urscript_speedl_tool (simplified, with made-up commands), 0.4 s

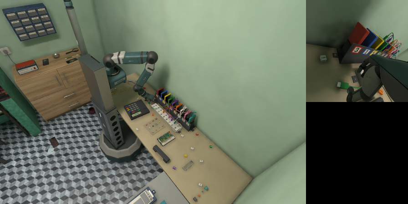R -8 1207 1147, 7 99 11, 98 -5 -18, 30, tips 16 11 115, 18 69 107, 6 44 74. Base. Camera 1249, 1 73 69, 100 -1 0

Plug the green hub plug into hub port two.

speedl(in_tool([0.004, -0.023, 0.014, 0.09, -0.19, -0.30]), a=5)
rq_move(205)
set_thumb([0.003, 0.016, -0.005])
set_index([0.000, 0.000, 0.000])
set_middle([0.000, 0.000, 0.000])
set_base([0.000, 0.000, 0.000])
